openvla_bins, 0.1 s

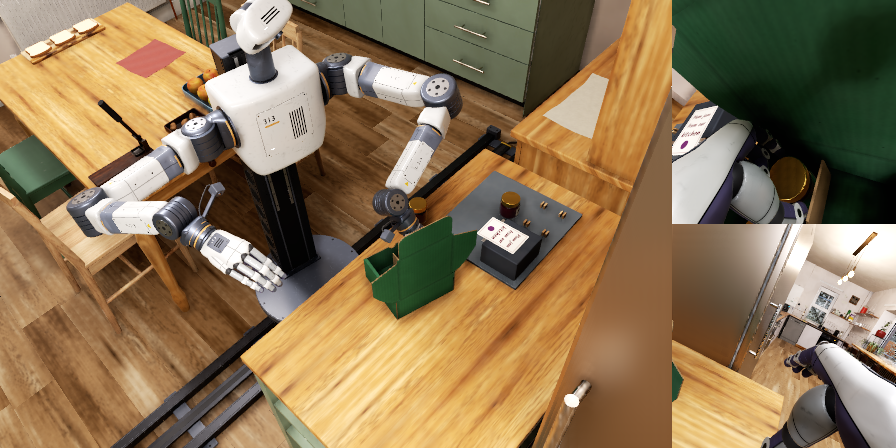R -147 103 1190, 63 61 47, 55 7 -83, 96, tips 15 -12 123, 21 106 124, 4 106 125, -13 107 122, -28 104 102. L 240 126 1489, 5 79 61, -94 -16 29, 39, tips 15 -9 125, 15 -83 126, 6 -45 63, -10 -43 56, -22 -42 51. Base. Camera 1288, -12 -66 -74

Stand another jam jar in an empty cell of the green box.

128 128 128 128 128 128 255 128 128 128 128 128 128 128 128 128 128 128 128 128 128 128 127 119 121 128 129 129 102 128 128 128 128 128 128 128 128 129 128 129 129 128 128 129 128 128 128
